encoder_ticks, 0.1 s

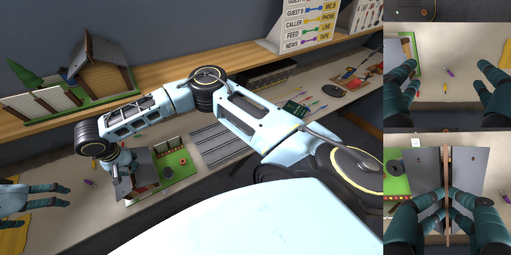R joints 89 -4 -100 87 89 -79 3, 364 116 928, 0 1 -100, 2 100 1, 0, tips 19 -8 130, 19 6 131, -19 7 131, -19 -8 130. L joints 122 95 -121 136 89 -93 -49, 326 331 992, 0 0 -100, 1 100 0, 88, tips 18 52 131, 19 -52 131, -19 -52 131, -19 52 131. Torso joints 723. Base. Head -26 54. Camera 118 -29 1413, 52 -26 -81, -44 -90 0
3061,2003,913,3043,3063,1145,2077,0,19,-8,130,19,6,131,-19,7,131,-19,-8,130,3440,3125,673,3595,3065,992,1496,88,18,52,131,19,-52,131,-19,-52,131,-19,52,131,723,0,0,2048,1751,2666

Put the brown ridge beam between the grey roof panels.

3059,2002,912,3041,3062,1147,2075,0,19,12,119,19,-26,109,-19,-25,107,-19,25,107,3441,3125,673,3595,3065,992,1496,88,18,52,131,19,-53,131,-19,-52,131,-19,52,131,723,0,0,2048,1751,2666
